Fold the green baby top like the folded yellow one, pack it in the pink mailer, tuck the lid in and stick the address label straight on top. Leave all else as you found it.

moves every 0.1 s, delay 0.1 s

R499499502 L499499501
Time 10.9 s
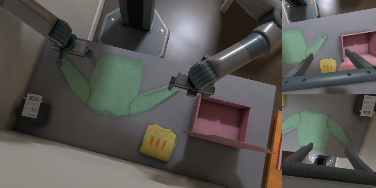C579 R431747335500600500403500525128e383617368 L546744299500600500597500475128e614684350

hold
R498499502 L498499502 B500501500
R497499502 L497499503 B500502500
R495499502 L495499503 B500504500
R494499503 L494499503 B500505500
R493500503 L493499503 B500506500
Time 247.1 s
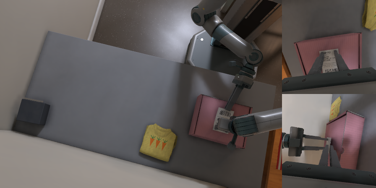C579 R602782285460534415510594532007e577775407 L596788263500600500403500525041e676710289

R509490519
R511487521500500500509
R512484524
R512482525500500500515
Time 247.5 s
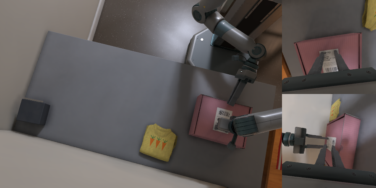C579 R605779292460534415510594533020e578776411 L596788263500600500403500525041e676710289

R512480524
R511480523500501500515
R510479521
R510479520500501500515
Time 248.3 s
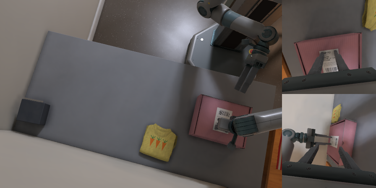C579 R612766306460534415511594533080e585777419 L596788263500600500403500525041e676710289

R505484510
hold
hold
hold
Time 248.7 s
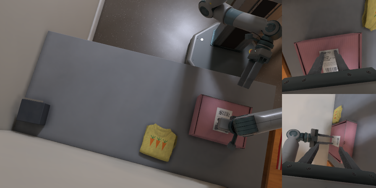C579 R613761309460534415511594533080e588777420 L596788263500600500403500525041e676710289

hold
hold
hold
R501500500
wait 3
L501499500
L502494501
L502490504
L504488509
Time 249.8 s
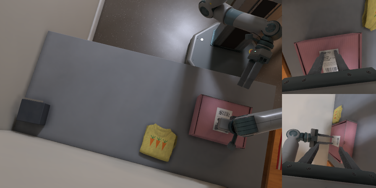C579 R614761309460534415511594533080e588777420 L596788263500600500403500525041e676710289

L506490519e511498495
L508495527
L507501526
L506505520
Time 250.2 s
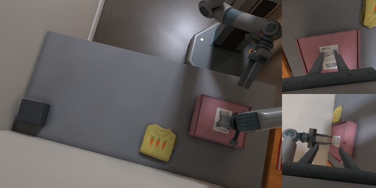C579 R614761309460534415511594533080e588777420 L597785267500600500403500525041e680709287

L503508511
L502508506
L501508502
L501506501
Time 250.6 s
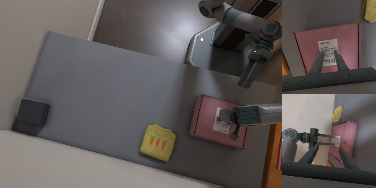C579 R614761309460534415511594533080e588777420 L599787272500600500403500525041e682712287

hold
hold
hold
hold
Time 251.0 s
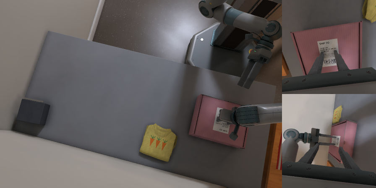C579 R614761309460534415511594533080e588777420 L599788272500600500403500525041e682712288

hold
L501497501
L501493501
L502490504
L503488509
L506491519
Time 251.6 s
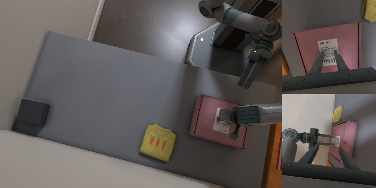C579 R613761308460534415511594533080e588777420 L599786273500600500403500525041e682712287

L507495525
L507501524
L505505519
L503507511
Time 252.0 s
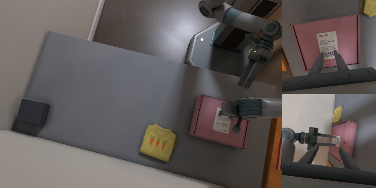C579 R614761309460534415511594533080e588777420 L601785280500600500403500525041e685713287

L502508505
L501507502
L501506501
hold
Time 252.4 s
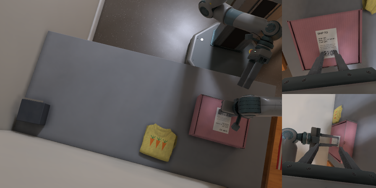C579 R614761309460534415511594533080e588777420 L601788282500600500403500525041e686714288

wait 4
L501502501
L501503501
hold
hold
hold
R500498501500500500506 L501499501
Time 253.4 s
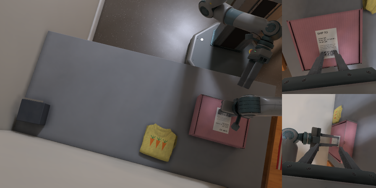C579 R614761309460534415511594533080e588777420 L601788282500600500403500525041e686715288

R500496501500500500512 L501495501
R500494501 L501490501
R501494501499500500506 L501483500500500500513
R501494501 L502475499
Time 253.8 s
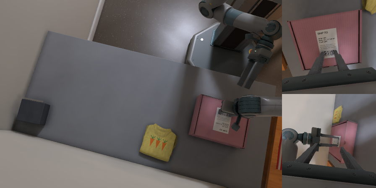C579 R613760309460534415511594533098e588777419 L601787282500600500403500525041e686714287

R501494501500500501506 L505469496500500500526
R501494501 L508462491
R501494501500500500506 L512458487500500500513
R501494501 L514456485
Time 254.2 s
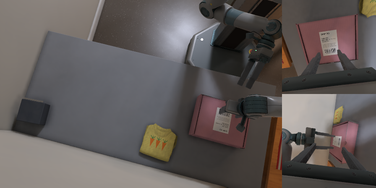C579 R613758309460534415510594533110e589777419 L603777280500600500403500525079e687710285

R501494501500500500506 L516458485500500500510
R501494501 L518463485
R501494501500500500506 L520468485500500500510
R501494501 L523472484
